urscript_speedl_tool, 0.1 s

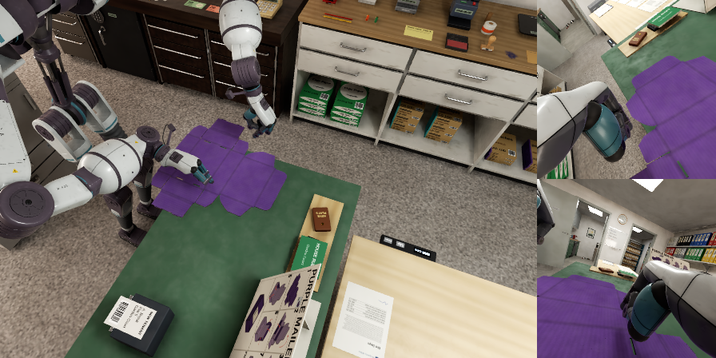R -188 993 717, 57 81 -13, 61 -52 -59, 0, tips 30 54 100, 26 59 153, 9 54 93. L -26 954 916, -27 96 7, -86 -27 43, 0, tips 30 -54 100, 26 -60 154, 8 -55 93. Base. Camera 1879, 2 81 59, 100 -3 0

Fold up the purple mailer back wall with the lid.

speedl(in_tool([-0.103, 0.128, 0.050, 0.01, -0.12, -0.02]), a=5) # right
rq_move(255) # right
set_thumb([0.000, 0.000, 0.000]) # right
set_index([0.000, 0.000, 0.000]) # right
set_middle([0.000, 0.000, 0.000]) # right
speedl(in_tool([0.003, -0.014, 0.061, 0.59, -0.14, 0.03]), a=5) # left
rq_move(255) # left
set_thumb([0.000, 0.000, 0.000]) # left
set_index([0.000, 0.000, 0.000]) # left
set_middle([0.000, 0.000, 0.000]) # left
set_base([0.000, 0.000, 0.00])
